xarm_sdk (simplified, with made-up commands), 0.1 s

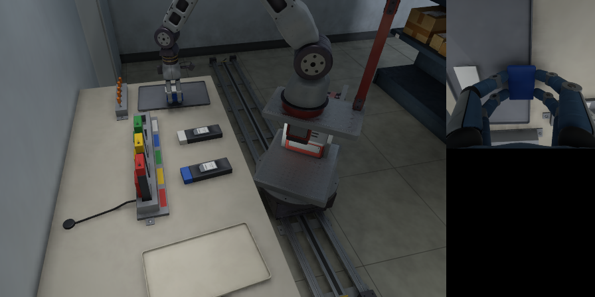R 406 -498 49, 0 0 -100, 83 56 0, 41, tips 18 -27 146, 18 30 146, -18 30 146, -18 -28 146. Base. Camera 1335 142 744, -68 -31 -66, -42 91 0
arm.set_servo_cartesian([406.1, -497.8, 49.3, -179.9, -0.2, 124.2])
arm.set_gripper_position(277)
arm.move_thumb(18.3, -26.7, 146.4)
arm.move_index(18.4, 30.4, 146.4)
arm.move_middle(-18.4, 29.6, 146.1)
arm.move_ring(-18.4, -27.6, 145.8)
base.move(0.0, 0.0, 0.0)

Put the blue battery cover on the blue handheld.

arm.set_servo_cartesian([450.4, -453.0, 58.3, -179.9, -0.2, 125.5])
arm.set_gripper_position(176)
arm.move_thumb(18.1, -7.7, 140.5)
arm.move_index(18.4, 2.9, 137.6)
arm.move_middle(-18.4, 2.0, 137.4)
arm.move_ring(-18.4, -3.2, 138.1)
base.move(0.1, 0.1, 0.0)
